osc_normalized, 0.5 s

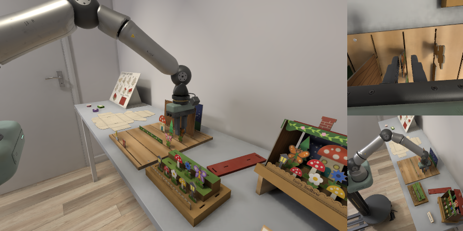R 643 -117 52, 0 0 -100, -100 1 0, 22. Base. Camera 251 -586 315, 58 76 -30, 80 -61 -1

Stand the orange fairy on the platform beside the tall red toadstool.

[-0.002, 0.009, 0.036, 0.000, -0.001, 0.013, 1.00, 0.000, 0.000, 0.000]
